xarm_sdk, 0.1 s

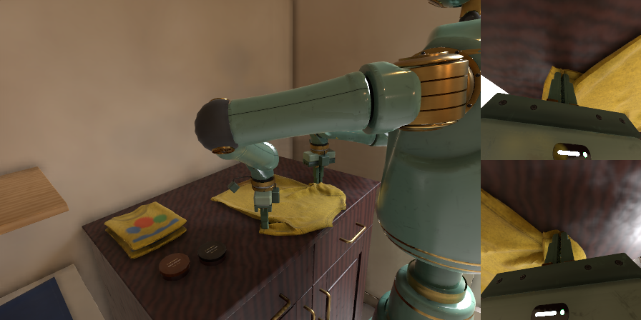R 436 -147 22, 0 0 -100, -46 -89 0, 4. L 397 210 22, 0 -1 -100, 63 -77 0, 3. Base. Camera -78 726 487, 69 -63 -35, -69 -72 -6
right.set_servo_cartesian([436.1, -146.7, 22.1, -179.9, 0.1, -27.5])
right.set_gripper_position(28)
left.set_servo_cartesian([396.9, 209.6, 22.0, 179.8, 0.5, 39.4])
left.set_gripper_position(26)
base.move(0.0, 0.0, 0.0)

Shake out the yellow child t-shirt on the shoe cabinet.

right.set_servo_cartesian([430.7, -153.2, 40.0, -179.9, 0.2, -31.1])
right.set_gripper_position(0)
left.set_servo_cartesian([395.3, 214.6, 40.2, 180.1, 0.5, 41.9])
left.set_gripper_position(0)
base.move(0.0, 0.2, 0.0)
